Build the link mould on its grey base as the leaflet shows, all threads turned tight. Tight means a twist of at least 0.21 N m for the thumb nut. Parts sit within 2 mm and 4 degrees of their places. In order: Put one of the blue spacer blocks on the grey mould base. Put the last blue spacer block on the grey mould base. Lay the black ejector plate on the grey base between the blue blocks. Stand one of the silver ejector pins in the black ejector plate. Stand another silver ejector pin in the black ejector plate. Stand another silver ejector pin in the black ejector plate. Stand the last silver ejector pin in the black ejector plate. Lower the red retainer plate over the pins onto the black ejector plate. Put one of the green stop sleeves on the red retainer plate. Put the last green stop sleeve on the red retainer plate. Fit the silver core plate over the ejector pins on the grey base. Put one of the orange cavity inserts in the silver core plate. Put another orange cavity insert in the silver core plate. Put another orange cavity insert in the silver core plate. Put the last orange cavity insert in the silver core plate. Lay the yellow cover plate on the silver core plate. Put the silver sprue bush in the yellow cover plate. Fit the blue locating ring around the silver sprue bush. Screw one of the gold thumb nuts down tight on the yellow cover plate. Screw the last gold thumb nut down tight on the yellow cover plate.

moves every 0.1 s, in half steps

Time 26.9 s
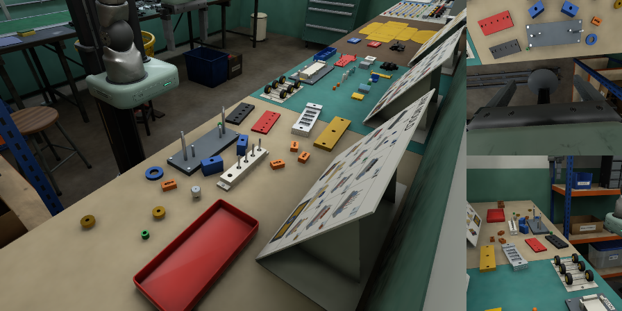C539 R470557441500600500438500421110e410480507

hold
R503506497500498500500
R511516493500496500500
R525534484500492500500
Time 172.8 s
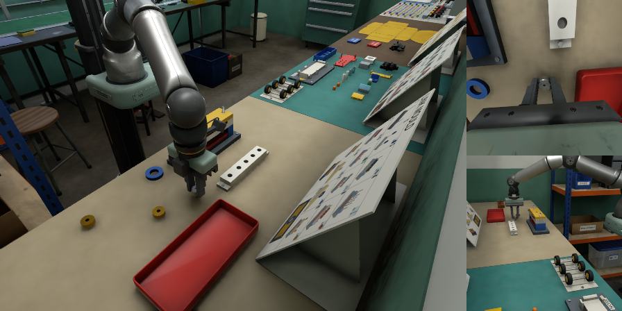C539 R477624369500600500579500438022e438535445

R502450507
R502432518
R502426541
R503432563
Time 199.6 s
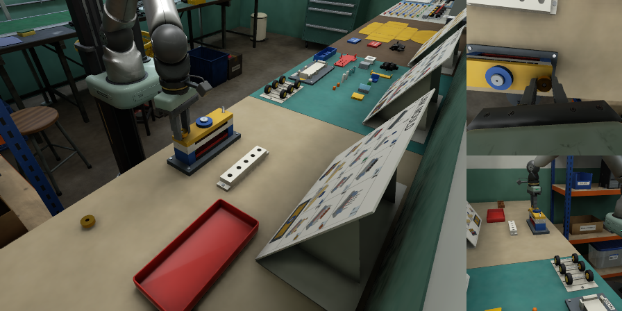C539 R466604401500600500444500417027e439502476

R501500498500606500500
R501500498500606500500
R500500500500606500500
R500500500500606500500
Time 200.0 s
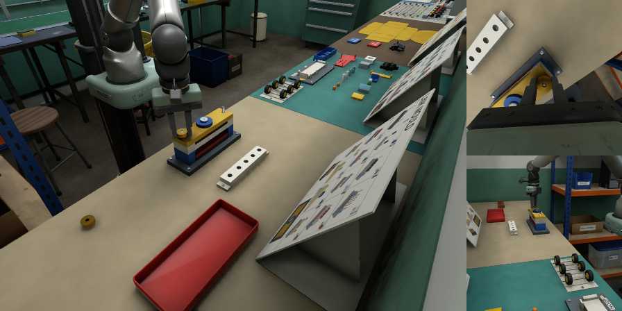C539 R466604401500600500402500483027e444504479

R500500500500606500500e535518515
R500500500500606500500
R500500500500606500500
R500500500500606500500
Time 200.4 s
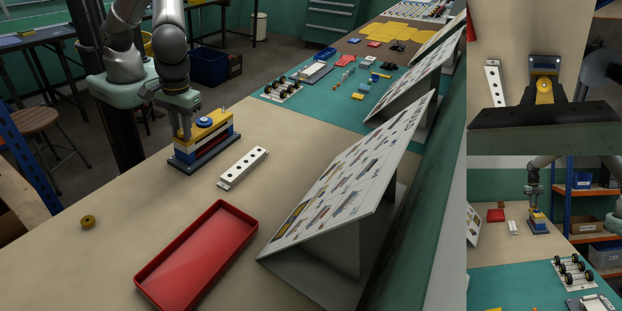C539 R466604401500600500419500559027e451508482

R500500500500606500500
R500500500500606500500
R500500500500606500500e534528512
R500500500500606500500
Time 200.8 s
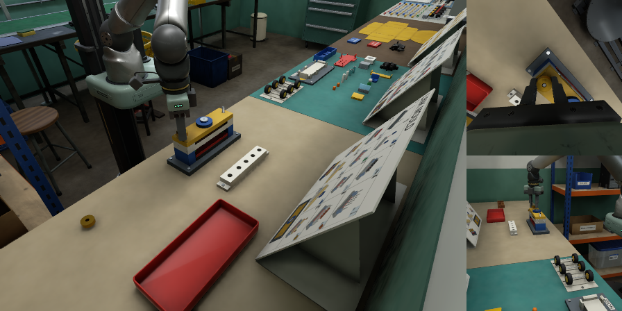C539 R466604401500600500487500599027e458513485

R500500500500598500500
R500500500500580500500
R500500500500552500500
R500500500500524500500
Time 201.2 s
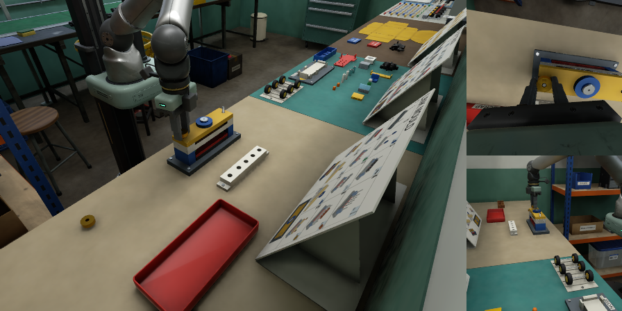C539 R466604401500600500545500589027e462517487

hold
hold
R500500500500500500511
R500500500500492500500
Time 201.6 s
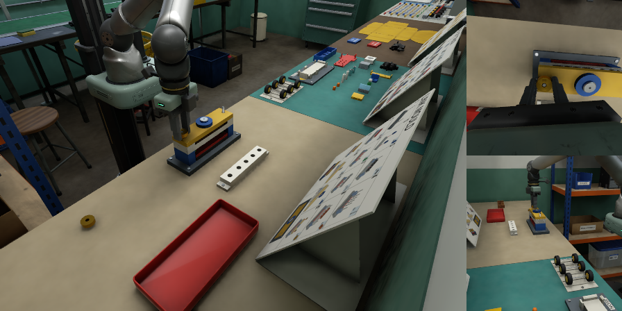C539 R466604401500600500548500588038e463517487

R500500500500456500500
R498500499500416500500e480482491
R498500499500396500500
R500500500500394500500
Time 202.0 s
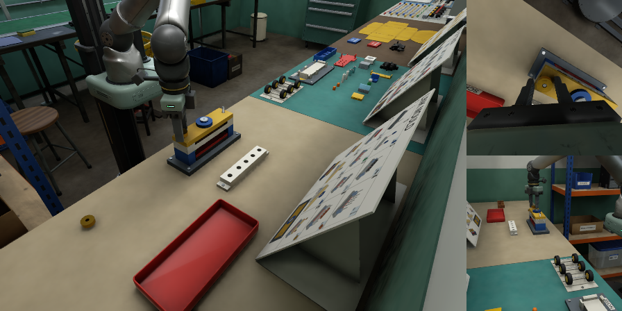C539 R466604401500600500496500600038e459513486

R501498498500394500500
R501500498500394500500e473480486
R500500500500394500500
R500500500500394500500
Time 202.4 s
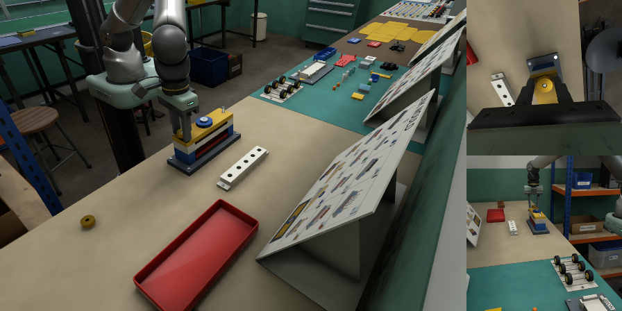C539 R466604401500600500425500566038e452508483

R500500500502394501500
R503498499502394501500
R500498500500394500500e474486489
R500500500501396498500
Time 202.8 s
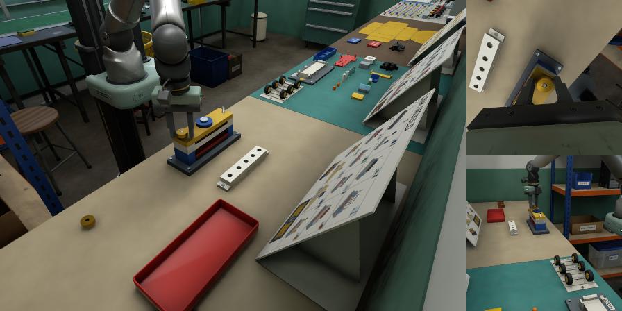C539 R466603401500600500400500491038e446505479

R500502500500394500500
R500500500500394500500
R501498503500394500500
R500500500500394500500
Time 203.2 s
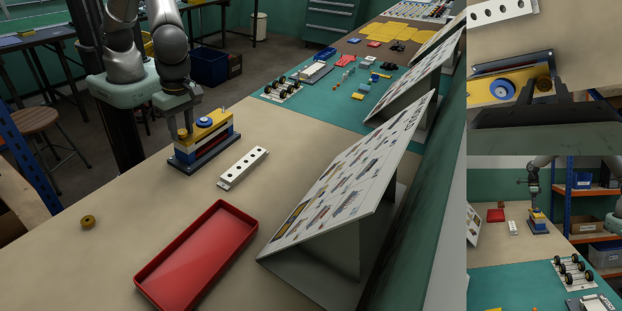C539 R466604401500600500438500422038e439502476

R500500500500396500500
R500500500500396500500e479494488
R500500500500394500500
R499500502500394500500
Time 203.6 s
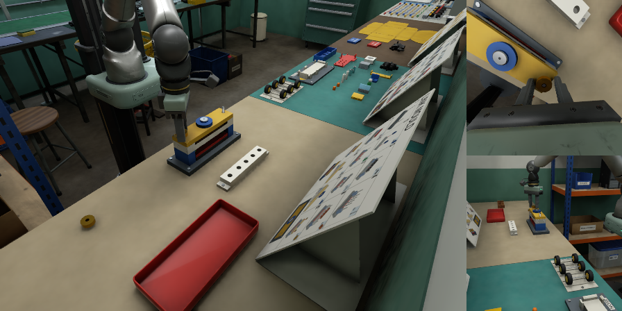C539 R466604401500600500513500401038e434501473

R500500500500394500500
R500500500500394500500
R500500500500394500500
R499500502500394500500
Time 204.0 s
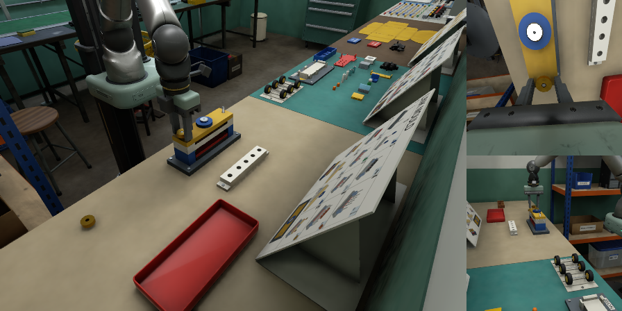C539 R466604401500600500581500441038e428500469

R499500502500394500500e479500488
R498500499500398500500
R500500500502414501500
R500500500502434501500
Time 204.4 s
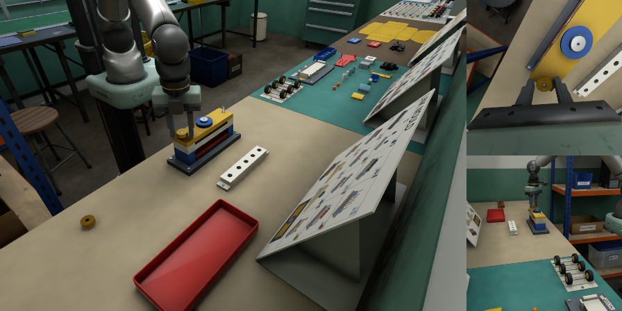C539 R466604401499600500599501512038e423500466

R500500500501462498500
hold
hold
hold
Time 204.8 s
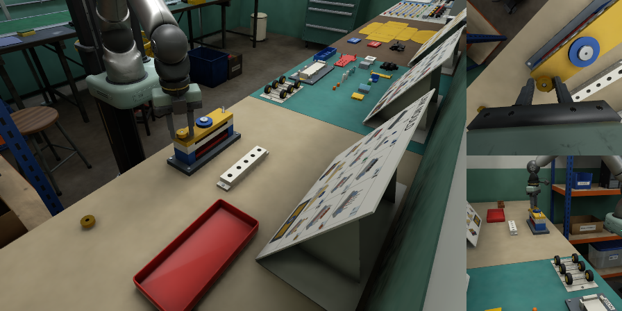C539 R466604401500600500596500528038e421500465

R500500500500500500462
hold
hold
hold
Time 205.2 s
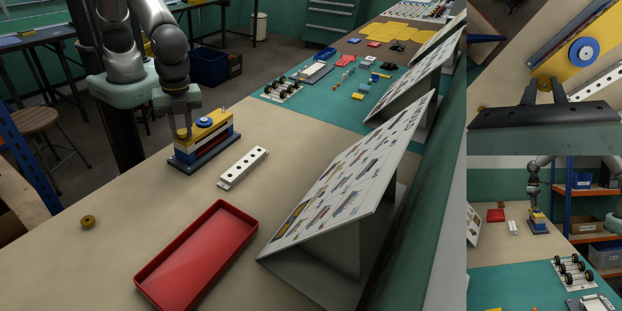C539 R466604401500600500596500529027e421500465

R500500500500524500500
R500500500500568500500
R500500500499596502500
R500500500499604502500
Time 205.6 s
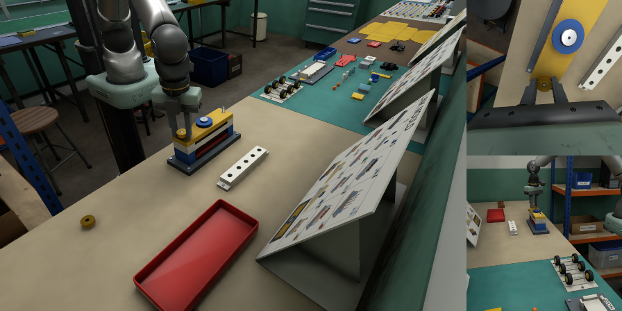C539 R466604401500600500597500476027e424500467

R500500500500606500500e532502518
R500500500500606500500
R500500500499606502500
R500500500500606500500
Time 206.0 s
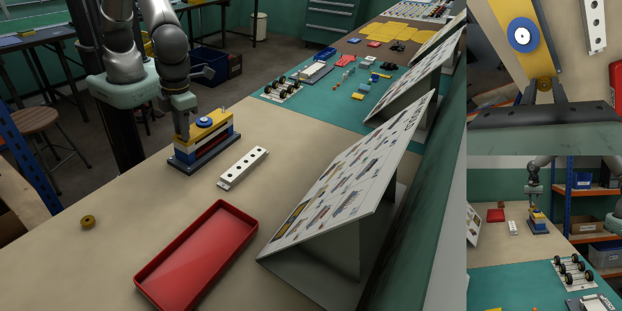C539 R466604401500600500550500413027e430500471

R500500500500606500500
R501500498502606501500
R501500498500606500500
R501500498500606500500
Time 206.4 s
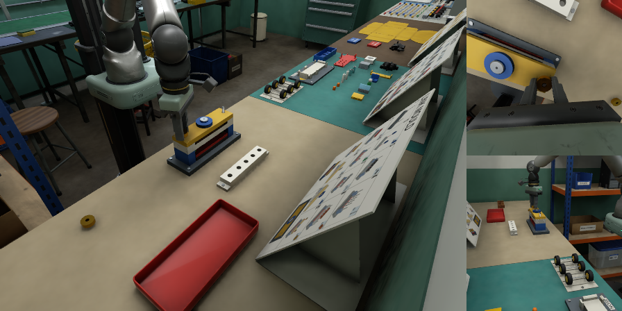C539 R466604401500600500471500404027e435501474

R501500498500606500500e533510514
R501500498500606500500
R501500498500606500500
R501500498500606500500
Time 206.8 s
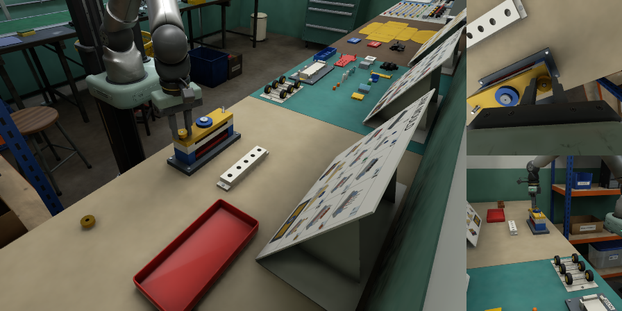C539 R466604401500600500411500455027e442503477

R501500498500606500500
R500500500500606500500e533516514
R500500500500606500500
R500500500500604500500
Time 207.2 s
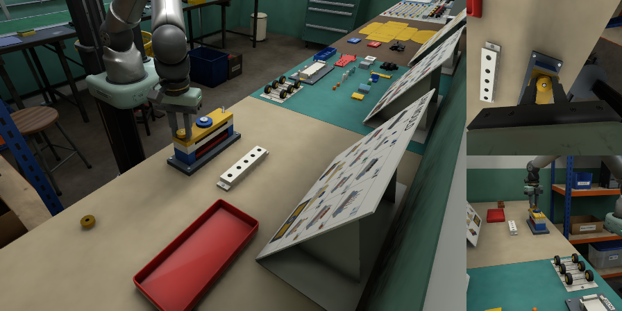C539 R466604401500600500406500533027e448506481

R500500500500606500500
R500500500500606500500
R500500500500606500500e533524514
R500500500500606500500
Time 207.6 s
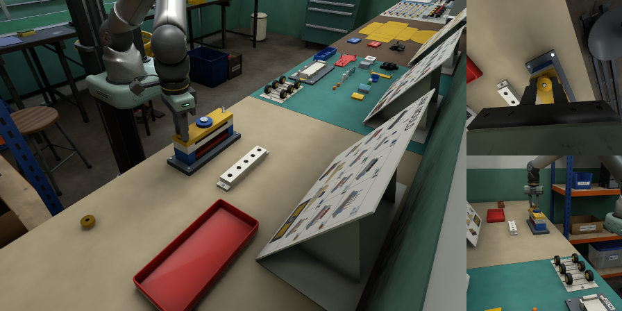C539 R466604401500600500459500591027e455510484

R500500500500606500500
R500500500500606500500
R500500500500596500500
R500500500500578500500e524524509
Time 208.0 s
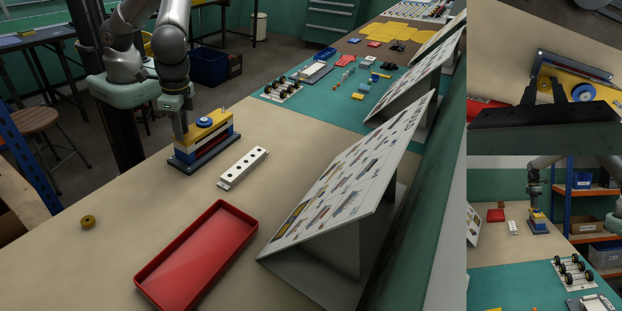C539 R466604401500600500532500595027e460515486

R500500500500552500500
R500500500500524500500
hold
hold
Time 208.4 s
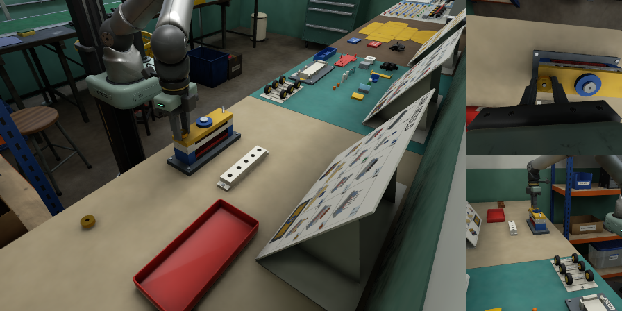C539 R466604401500600500547500588027e463517487

R500500500500500500511
R500500500500492500500
R500500500500454500500
R498500499500416500500
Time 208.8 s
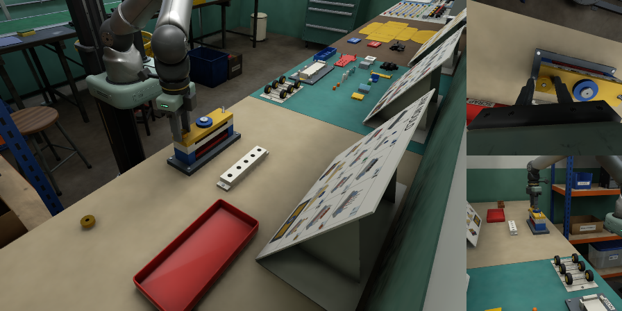C539 R466604401500600500525500597038e462516487

R498500499500398500500
R500500500500394500500
R501500498500392500500e475480487
R501500498500392500500
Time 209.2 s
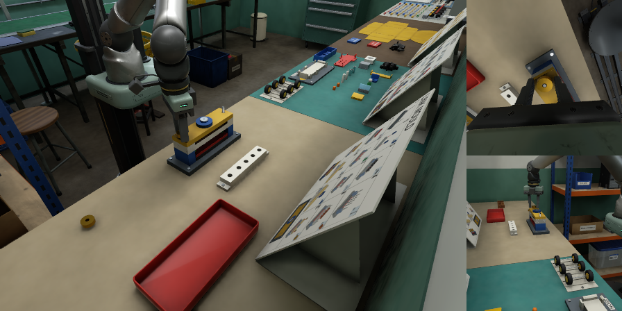C539 R466604401500600500447500585038e455511484

R500500500500394500500
R500500500500394500500
R500500500500394500500
R503500499500394500500
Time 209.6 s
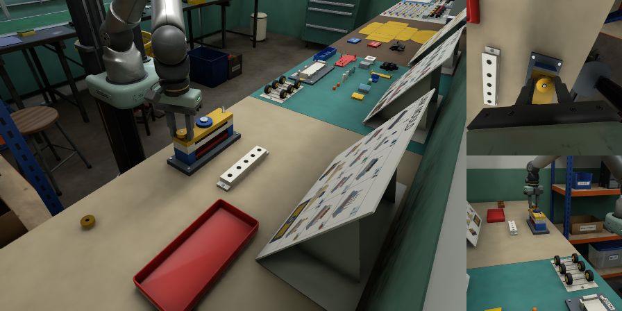C539 R466604401500600500402500520038e449506480

R500500500500394500500e475488487
R500498500500394500500
R500500500500394500500
R500500500500394500500
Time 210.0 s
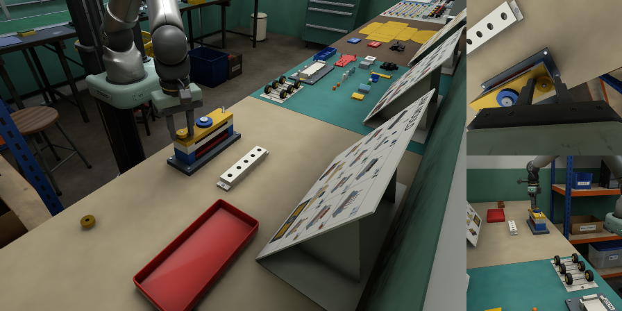C539 R466604401500600500418500443038e442503477

R502500501500394500500
R502500501500394500500
R500500500500394500500e476494489
R499500502500394500500
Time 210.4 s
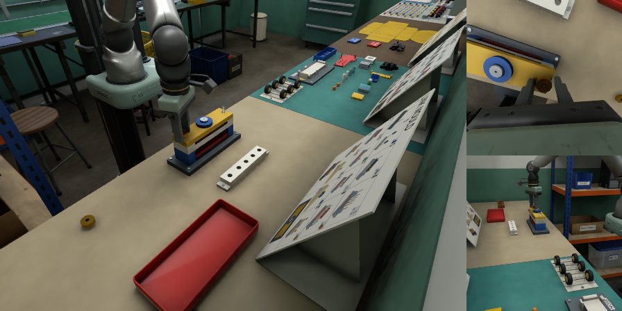C539 R466604401500600500484500401038e436501474

R499500502500394500500
R498498499500392500500
R500500500500392500500
R500500500500398500500
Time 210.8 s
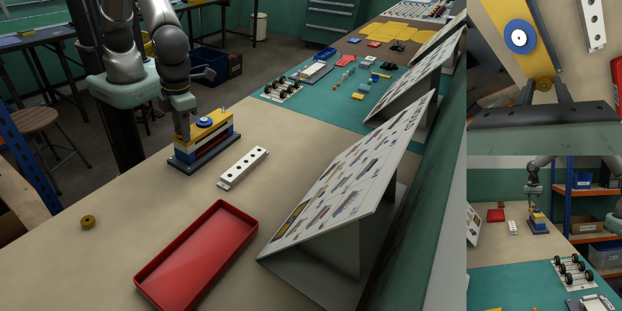C539 R466604401500600500561500421038e430500471

R500500500500412500500
R500500500500432500500
R500500500500462500500
hold
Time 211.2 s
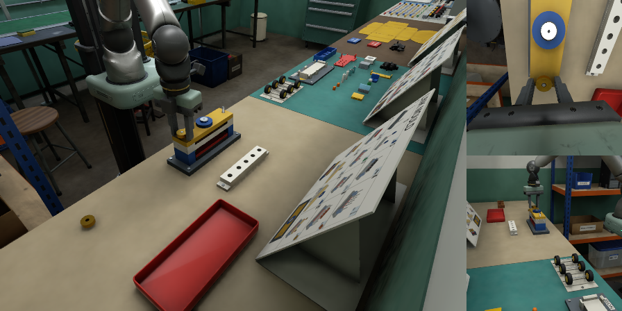C539 R466604401500600500588500453038e427500468

hold
R499500502500502500462
hold
R500500500
hold
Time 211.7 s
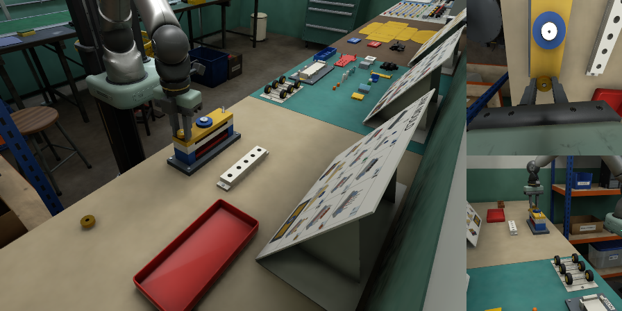C539 R466604401500600500588500452027e426500469

R500500500500506500500
R500500500500544500500e518500509
R502500501500586500500
R502500501500604500500
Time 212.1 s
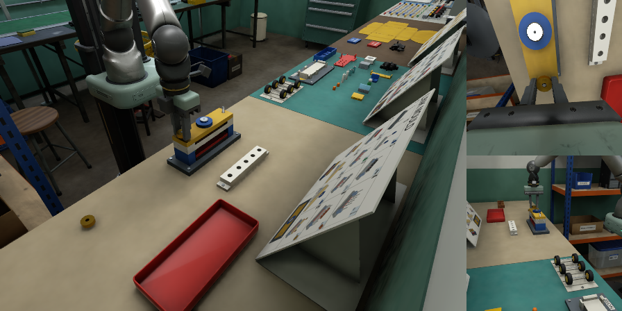C539 R466604401500600500567500426027e430500470

R500500500500606500500
R501500498500606500500
R501500498500606500500
R501500498500606500500
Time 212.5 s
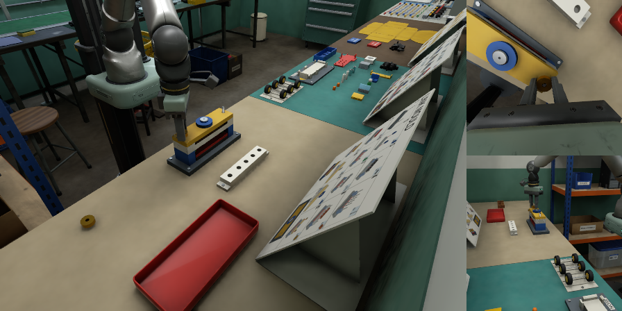C539 R466604401500600500493500400027e435501473

R501500498500606500500e532510518
R501500498500606500500
R501500498500606500500
R501500498500608500500
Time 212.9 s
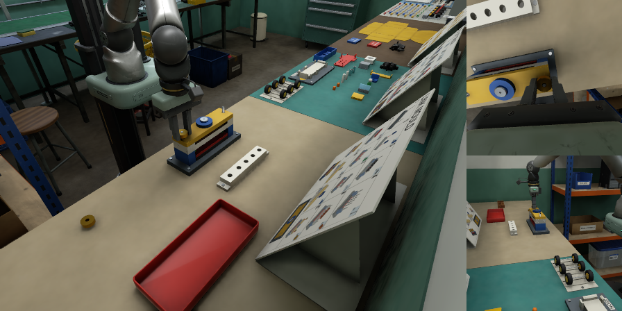C539 R466604401500600500423500436027e441503477

R501500498500608500500
R501500498500606500500
R501500498499606502500e534516517
R501500498499606502500
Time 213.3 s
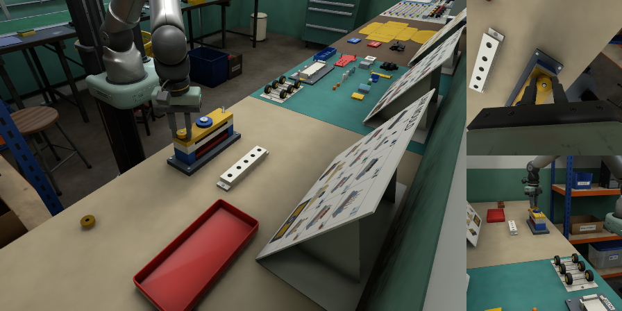C539 R466604401500600500401500512027e447506480

R501500498500606500500
R498500499500606500500
R498500499500606500500e535524515
R498500499500608500500
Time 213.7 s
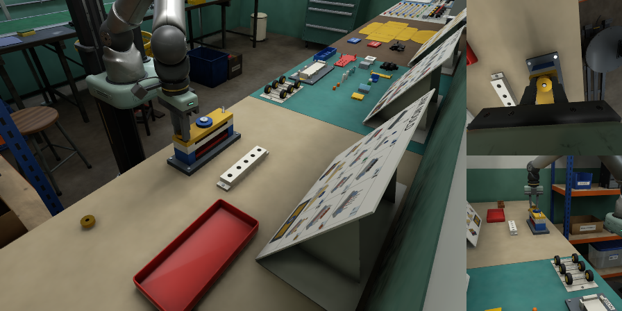C539 R466604401501600500440500580027e454510483

R500500500499608502500
R500500500499606502500
R500500500500604500500
R500500500500588500500
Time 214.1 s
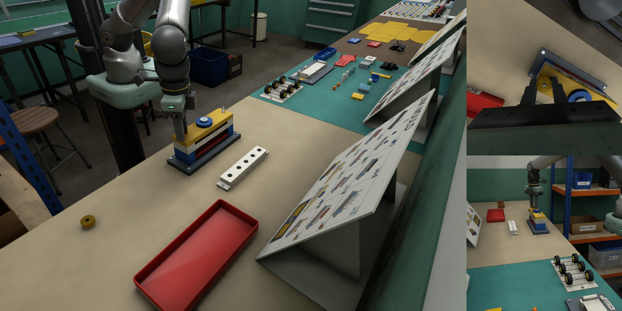C539 R466604401501600500517500599027e460515486

R500500500502568501500
R500500500502538501500
R500500500500512500500
hold
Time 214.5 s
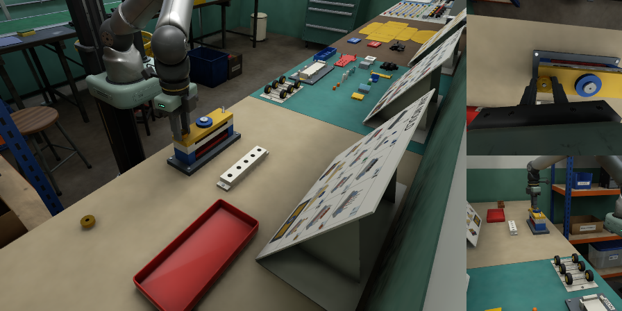C539 R466604401500600500547500588027e462517487

hold
R500500500500500500511
hold
hold
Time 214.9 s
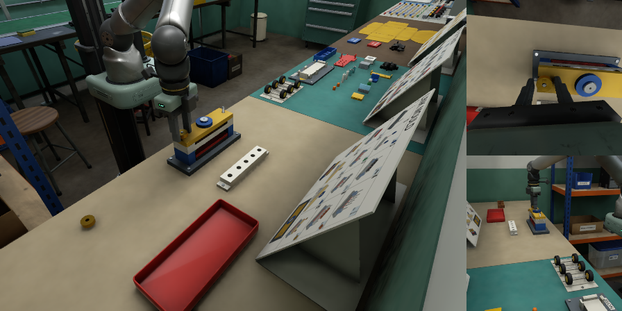C539 R466604401500600500547500588038e462517487

hold
R500500500500476500500e498498499
R498500499500432500500
R498500499500402500500
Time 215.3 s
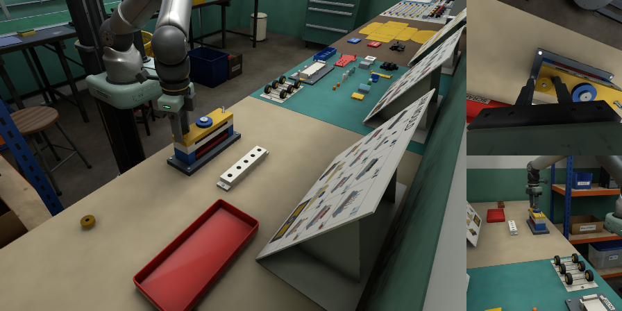C539 R466604401500600500515500599038e461516486

R498500499500394500500
R502500501500394500500e474480489
R501500498500394500500
R501500498500394500500
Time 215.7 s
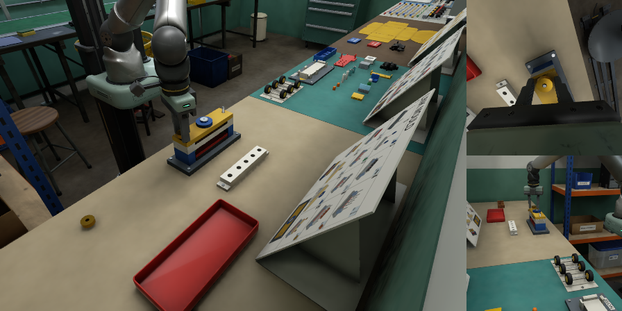C539 R466604401500600500439500579038e455510483

R500498500500394500500
R502498501500394500500
R500500500500394500500
R500500500500394500500e475486487
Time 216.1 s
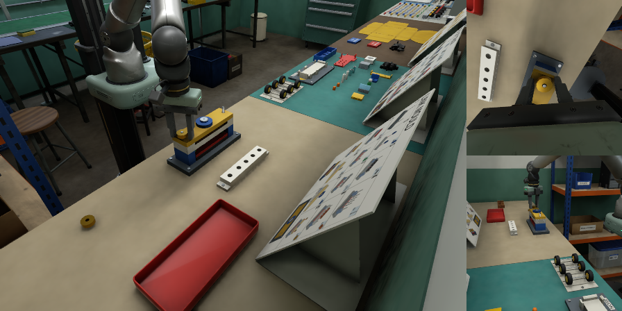C539 R466604401500600500401500510038e448506480

R500500500500394500500
R502500501500394500500
R500500500500394500500
R500498500500394500500
